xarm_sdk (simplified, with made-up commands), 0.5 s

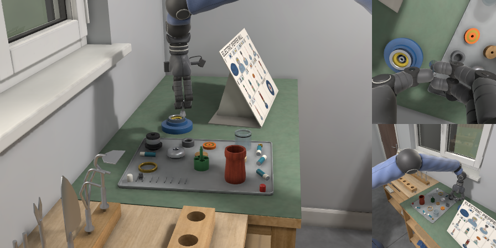R 371 -1050 110, 1 3 -100, 30 95 3, 0, tips 0 -12 159, 15 8 161, -15 6 159. Base. Camera 1051 274 647, -43 -82 -37, -88 48 -3
arm.set_servo_cartesian([371.4, -1049.6, 110.2, 178.3, 0.0, 162.6])
arm.set_gripper_position(0)
arm.move_thumb(0.0, -11.5, 158.9)
arm.move_index(15.2, 8.3, 160.6)
arm.move_middle(-15.2, 5.9, 159.2)
base.move(0.0, 0.0, 0.0)

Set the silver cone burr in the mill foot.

arm.set_servo_cartesian([355.7, -1132.4, 100.8, 178.3, 0.0, 166.4])
arm.set_gripper_position(2)
arm.move_thumb(0.0, -8.5, 156.9)
arm.move_index(15.2, 5.3, 159.4)
arm.move_middle(-15.2, 5.2, 159.3)
